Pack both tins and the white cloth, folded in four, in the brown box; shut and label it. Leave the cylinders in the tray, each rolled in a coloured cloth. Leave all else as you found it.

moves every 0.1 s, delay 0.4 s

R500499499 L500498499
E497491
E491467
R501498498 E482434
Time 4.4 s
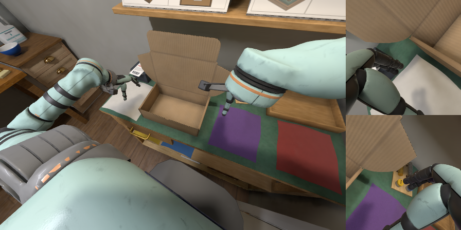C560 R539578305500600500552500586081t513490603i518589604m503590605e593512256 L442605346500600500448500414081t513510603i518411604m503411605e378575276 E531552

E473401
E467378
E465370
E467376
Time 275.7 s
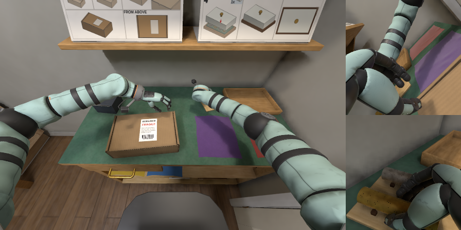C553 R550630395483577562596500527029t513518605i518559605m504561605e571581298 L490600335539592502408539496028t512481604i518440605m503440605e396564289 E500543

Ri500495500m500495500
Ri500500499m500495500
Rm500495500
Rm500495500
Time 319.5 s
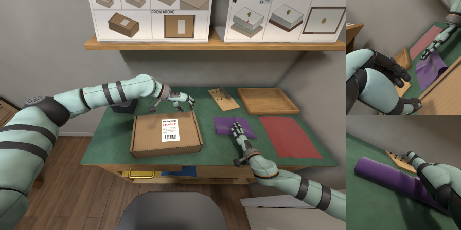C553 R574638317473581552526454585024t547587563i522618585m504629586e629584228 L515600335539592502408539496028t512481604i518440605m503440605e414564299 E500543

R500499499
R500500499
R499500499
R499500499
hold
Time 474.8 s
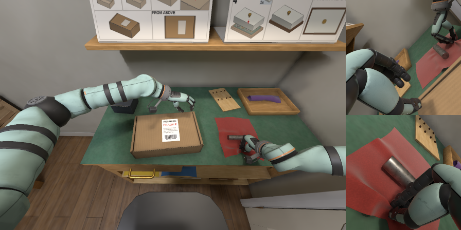C553 R582633304500600503507497600000t512527604i518536603m504538604e631542252 L516601335539592502408539497028t512481604i518440605m503440605e414564299 E500543

hold
R500498500
hold
hold
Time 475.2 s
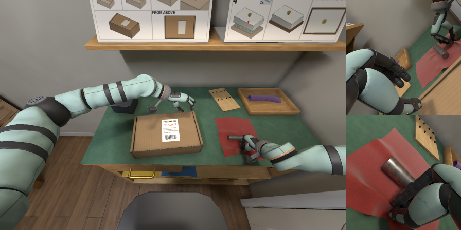C553 R582633304500600503507497600000t512527604i518536603m505537605e631542253 L516601335539592502408539497028t512481604i518440605m503440605e414564299 E500543

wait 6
R499496499
R499493500499500500500
R499491501498500500500
R499490501497499500500
R500489502497499499500
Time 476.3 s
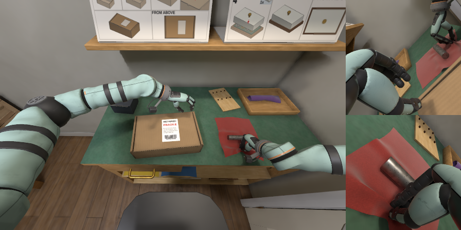C553 R582633305500600503507497600000t512527604i518536603m505537605e631542252 L516601335539592502408539497028t512481604i518440605m503440605e414564299 E500543

R500489504496500500500
R500490505495500500500
R500491506495499500500
R499492507494499500500
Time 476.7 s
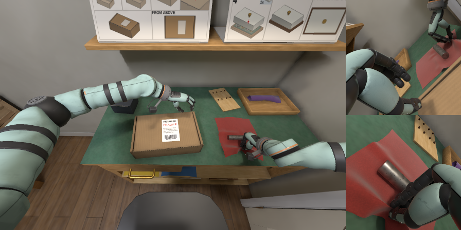C553 R582629305500600500506500600000t512527604i518536603m505537605e631539251 L516601335539592502408539497028t512481604i518440605m503440605e414564299 E500543

R499493508494499500500
R500494509494500500500
R500494509494500500500
R500495509494499500500
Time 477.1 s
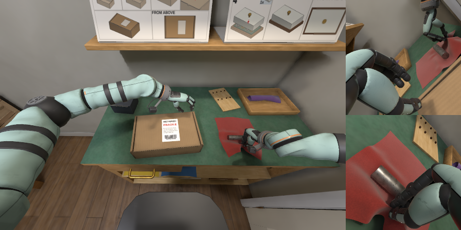C553 R582626308500600492506508600000t512527604i518536603m505537605e630536252 L516601335539592502408539497028t512481604i518440605m503440605e414564299 E500543

R499496509494500500500
R499497509494500500500
R500497508495500500500
R500497506496500500500
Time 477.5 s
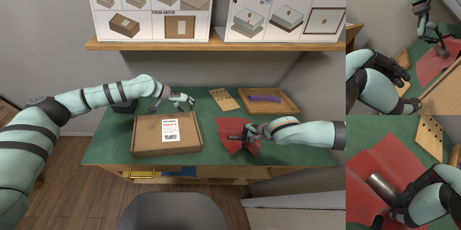C553 R583624312500598483505517598000t512527604i518536603m505537605e629535256 L516601335539592502408539497028t512481604i518440605m503440605e414564299 E500543

R499497504
R499498502499499500500
hold
hold
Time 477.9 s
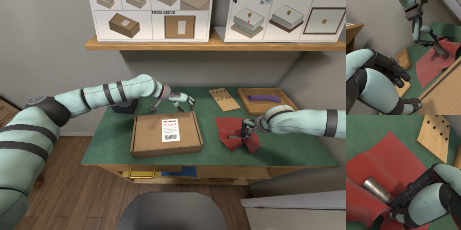C553 R583623315499597474505526596000t512527604i518536603m505537605e627535260 L516601335539592502408539497028t512481604i518440605m503440605e414564299 E500543

hold
R500499500497500500500
R500499502494500500500
R499499504492500500500
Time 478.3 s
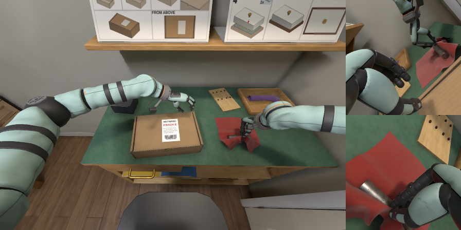C553 R583623317499596472504528596000t512527604i518536603m505537605e627535260 L516601335539592502408539497028t512481604i518440605m503440605e414564299 E500543

R499500506490500500500
R500500506489500500500e489499519
R500500505489500501500
R500500505488500500500
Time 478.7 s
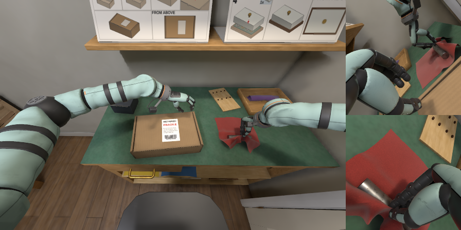C553 R583623318499594465504535593000t512527604i518536603m505537605e625535263 L516601335539592502408539497028t512481604i518440605m503440605e414564299 E500543

R500501505488499500500
R500501505489500500500
R500502505489500500500
R500503505489500500500
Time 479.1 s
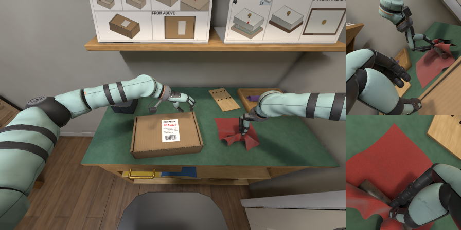C553 R583624320499586448503552586000t512528604i518536603m505537605e621535271 L516601335539592502408539497028t512481604i518440605m503440605e414564299 E500543

R499503505489500500500
R499503504489500500500
R500503504489500500500
R500503505490500500500
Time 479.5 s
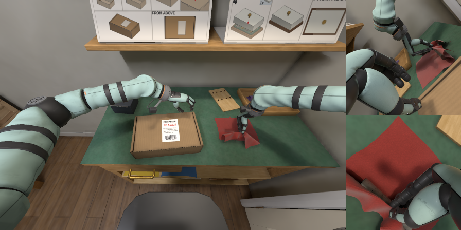C553 R584626322498575434503566575000t512528604i518536603m505537605e616538278 L516601335539592502408539497028t512481604i518440605m503440605e414564299 E500543

R500503505491500500500
R500503506493500500500
R500503507494500500500
R500503508496500500500
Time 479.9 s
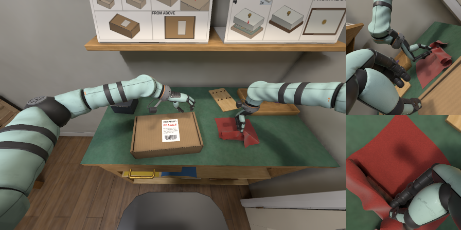C553 R584627324498563422502578563000t512528604i518536603m505537605e610543285 L516601335539592502408539497028t512481604i518440605m503440605e414564299 E500543

R500502508497500500500
R500503507
R500504507499499500500
R500503506
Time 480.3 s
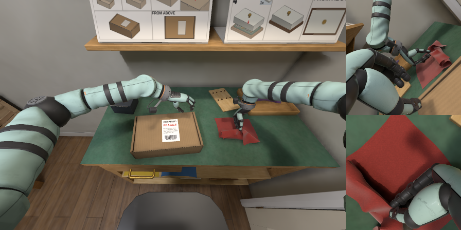C553 R584629328497555416502584555000t512528604i518536603m505538605e605547290 L516601335539592502408539497028t512481604i518440605m503440605e414564299 E500543

R500503505
R500502504
R500501503
hold
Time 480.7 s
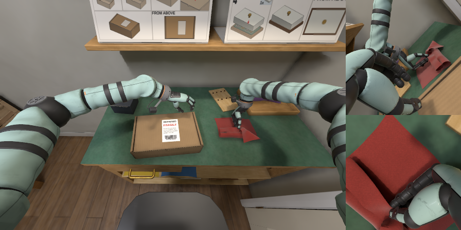C553 R584631331497553415501585553000t512528604i518536603m505538605e601551293 L516601335539592502408539497028t512481604i518440605m503440605e414564299 E500543

hold
hold
hold
hold
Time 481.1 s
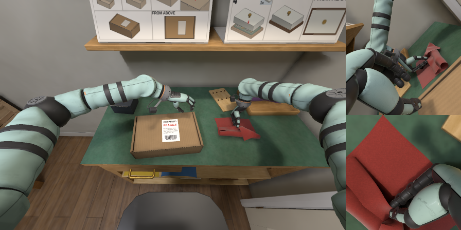C553 R585632333497553415502585553000t512528604i518536603m505538605e599553294 L516601335539592502408539497028t512481604i518440605m503440605e414564299 E500543

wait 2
R499497499t503517494i498492496m499495497
R500496501502500500500t502512497i499499499m499500499
R500495504505500500500t501501500i500512502m499511500
R500493506508500499500t501504501m501509501
R500491506510500499500t501497501i500516501m501514500
R500490505511500500500t501499501i500507501m500506501
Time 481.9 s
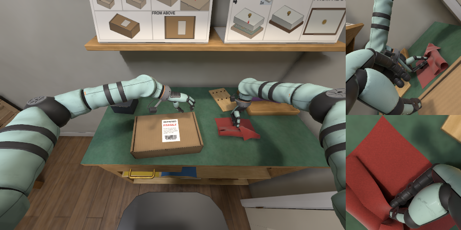C553 R585632334498554416501584554000t512529604i518537604m503537604e599553294 L516601335539592501408539497028t512481604i518440605m503440605e414564299 E500543

R500489503512500500500t500493500i500508500m500509500e510485493
R500489501512501500500t500498500i499500500m500502501
R501489500512501500500t500493500i500505500m500506500
R501489499512500499500t500498500i500501500m500501500
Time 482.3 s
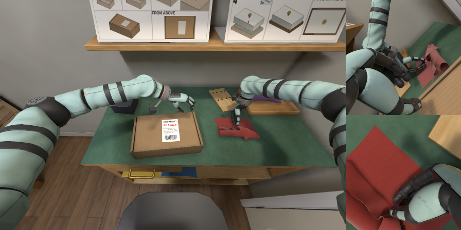C553 R585629337498565424502576565009t512529605i518552605m504550605e603548291 L516601335539592501408539497028t512481604i518440605m503440605e414564299 E500543

R501489497512500499500t500493500i500506500m500506500
R501490495512500500500t500499500i500501500m500501500
R501489494512500500500t500494500i500506500m500506500
R501489494512501500500t500499500i500501500m500501500
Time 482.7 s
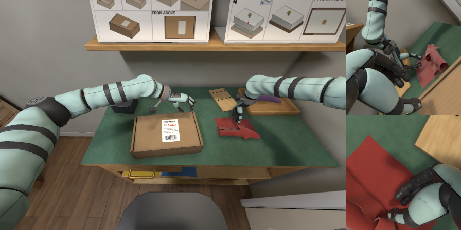C553 R586626338498578438503562578019t512524605i518555606m503555605e610541286 L516601335539592501408539497028t512481604i518440605m503440605e414564299 E500543

R501490494512501500500t500493500i500506500m500506500
R501490494512501499500t500499500i500501500m500501500
R502490493512500499500t500494500i500506500m500506500
R501491493512500500500t500499500i500501500m500501500
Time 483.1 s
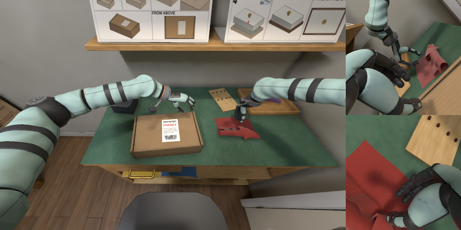C553 R586622337499589454504546588027t512520605i518560606m503559605e616536278 L516601335539592501408539497028t512481604i518440605m503440605e414564299 E500543

R501493492512501500500t500493500i500506500m500506500
R501494491512501499500t501499500i500501500m500501500
R501494490512500499500t501494500i500506500m500506500
R501495489512500499500t500499500i500501500m500501500
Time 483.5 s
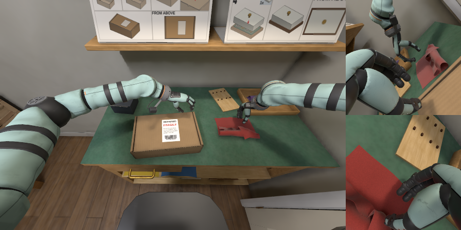C553 R587619335499596471505529596035t512516605i518564606m503564606e622534270 L516601335539592501408539497028t512481604i518440605m503440605e414564299 E500543

R501496489512501499500t500493500i500506500m500506500
R501496491511501500500t500498500i500501500m500501500
R500497493508500500500t500493500i500506500m500506500
R500497494505500500500t500490500i500509500m500510500
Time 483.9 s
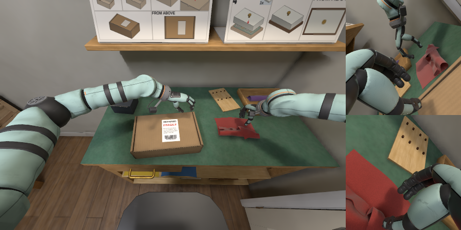C553 R588617332500599490506510599044t513512605i518568606m503568606e626533261 L516601335539592501408539497028t512481604i518440605m503440605e414564299 E500543

hold
hold
hold
hold
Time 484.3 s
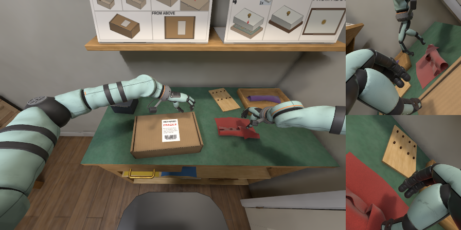C553 R589616329500600502506498600055t513505605i518573606m503573606e629534256 L516601335539592502408539497028t512481604i518440605m503440605e414564299 E500543

R500501495504500499500t500498500i500503500m500502500
R501502490508500499500t500496500i500505500m500504500
R502504485512500499500t500494500i500506500m500506500
R502506483514500499500t500496500m500504500
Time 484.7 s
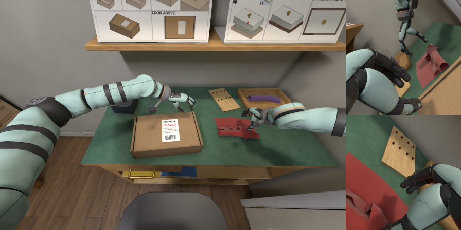C553 R589616329500600503507497600067t512499605i518579606m503580606e629534255 L516601335539592501408539497028t512481604i518440605m503440605e414564299 E500543

R501507483514500499500t500494499i500505499m500506500
R501508486513500499500t500497499i500503499m500503499
R500511490509500500500t500497499i500503499m500504500
R500514494506500500500
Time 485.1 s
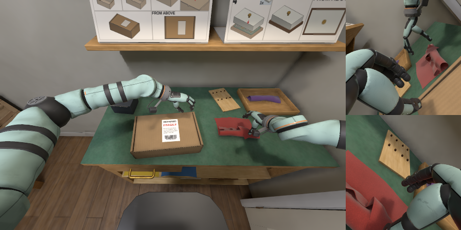C553 R590619324502598519506481598079t512494605i518585606m503585606e631536250 L516601335539592502408539497028t512481604i518440605m503440605e414564299 E500543

R500515498m500502500
R500514501e497509511
R500510502e498506511
R500505503
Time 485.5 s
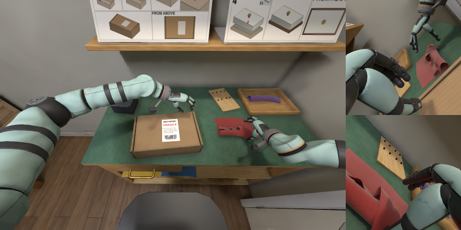C553 R591624321502594533507467594081t512491603i518588605m503589606e632541249 L516601335539592502408539497028t512481604i518440605m503440605e414564299 E500543

R499501501
R499499500
hold
hold
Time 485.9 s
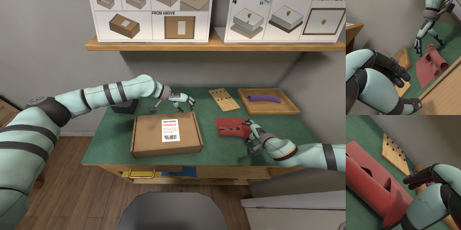C553 R591629322502594534506466594081t512490603i518589604m503590605e631544252 L516601335539592501408539497028t512481604i518440605m503440605e414564299 E500543

R499498501
R499498504
R499498507
R499497509
R500495508
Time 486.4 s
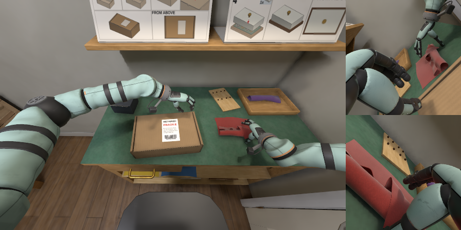C553 R591629322503594534507466594081t512490603i518589604m503590605e631544253 L516601335539592502408539497028t512481604i518440605m503440605e414564299 E500543

R500492507
R500490505
R500489503
R499489504
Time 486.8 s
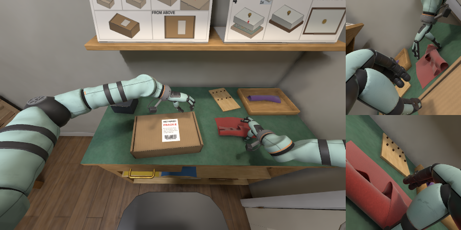C553 R591629326503594534507466594081t512490603i518589604m503590605e631544254 L516601335539592501408539497028t512481604i518440605m503440605e414564299 E500543

R499489506
R500491507
R500493507
R500495508
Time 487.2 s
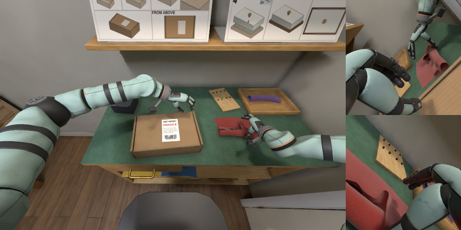C553 R591625328503594534507466594081t512490603i518589604m503590605e630542254 L516601335539592502408539497028t512481604i518440605m503440605e414564299 E500543

R500496509
R499498510
R499500510
R500502509
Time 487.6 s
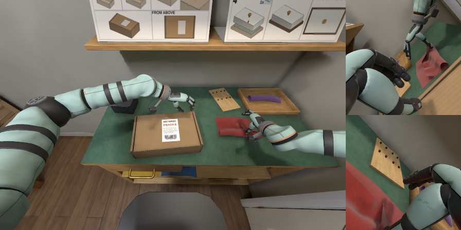C553 R592622332503594534506466594081t512490603i518589604m503590605e630541255 L516601335539592502408539497028t512481604i518440605m503440605e414564299 E500543

R500503508
R500504507
R499504507
R499504508e495502512
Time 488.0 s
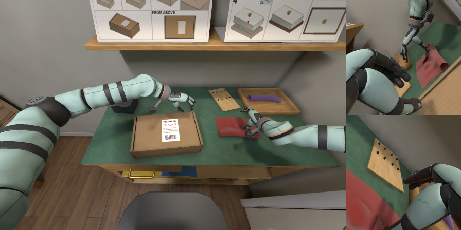C553 R592623337503594534506466594081t512490603i518589604m503590605e629543258 L516601335539592502408539497028t512481604i518440605m503440605e414564299 E500543

R499504509e496503510
R499502509e496505509
R500501508
R500500509
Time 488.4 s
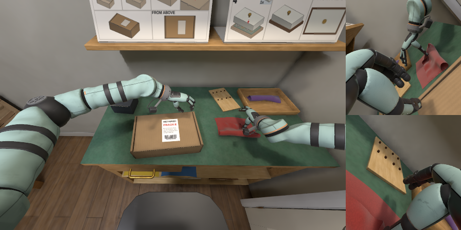C553 R592626341502594534507466594081t512490603i518589604m503590605e628544261 L516600335539592502408539497028t512481604i518440605m503440605e414564299 E500543

R499498510
R499498509
R499498508
R500498506
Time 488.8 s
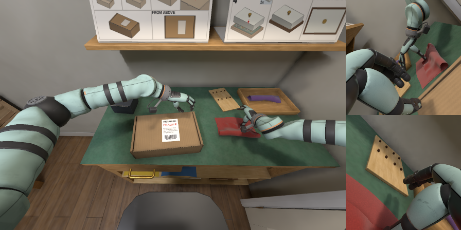C553 R592627345503594534506466594081t512490603i518589604m503590605e626546264 L516601335539592502408539497028t512481604i518440605m503440605e414564299 E500543

R500498504
hold
hold
hold
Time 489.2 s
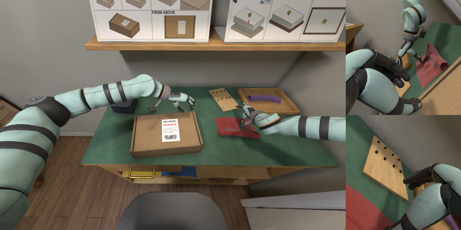C553 R592627349503594534506466594081t512490603i518589604m503590605e625547266 L516601335539592502408539497028t512481604i518440605m503440605e414564299 E500543

R500499495503500500500
R501499492506500499500
R505499492507500499500
R509498493506500500500
R512498495505500500500
